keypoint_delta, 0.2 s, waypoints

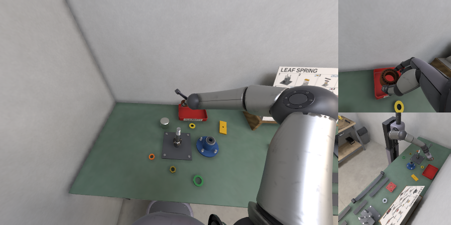R 100 468 487, -39 85 36, 69 1 73, 29, tips 13 11 105, 12 66 105, 5 38 52, -9 36 47. Base. Head 4 49. Camera 646, 0 75 66, 100 0 0

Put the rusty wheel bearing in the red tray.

R528558566498500479463500468t500515498i502485498m500500500r500500500 B500500500
